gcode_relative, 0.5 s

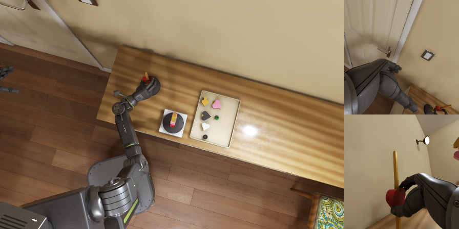R 530 -416 131, 70 -61 -37, -29 -72 63, 45, tips 13 11 104, 20 68 105, 6 68 105, -9 36 47, -18 35 43. L 564 39 490, 2 -85 -53, -97 -15 20, 81, tips 13 10 103, 18 -89 104, 3 -89 105, -11 -90 102, -24 -88 86. Base. Camera 192 -432 1357, 12 -4 -99, -27 -96 1

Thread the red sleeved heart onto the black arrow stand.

T1 G91 G1 X-1.1 Y-0.4 Z-27.4 A0.0 B0.0 C0.0 S43.7
T1 M100 (thumb) -1.8 -24.3 4.7
T1 M100 (index) 1.2 13.8 1.7
T1 M100 (middle) 0.3 12.8 3.0
